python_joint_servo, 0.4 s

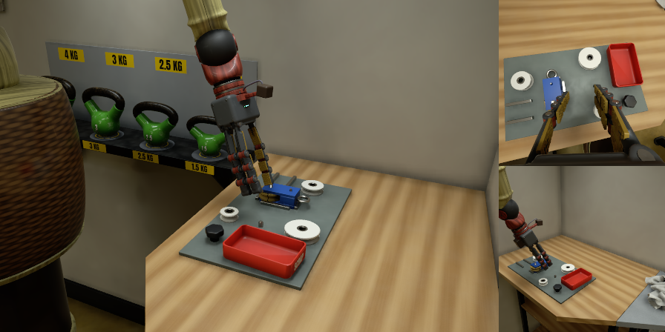R joints 47 22 41 100 -92 19 -53, 336 -462 934, -4 -43 -90, -99 -6 8, 55. Torso joints 367. Base. Camera -324 -907 1303, 75 53 -39, 59 -81 2
arm.servo_j([0.826, 0.391, 0.708, 1.745, -1.607, 0.327, -0.921])
arm.gripper.move(0.055)
torso.move(0.367)
base.move(0.000, 0.000, 0.000)

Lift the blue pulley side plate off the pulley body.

arm.servo_j([0.869, 0.744, 0.093, 1.973, -0.858, 0.224, -1.757])
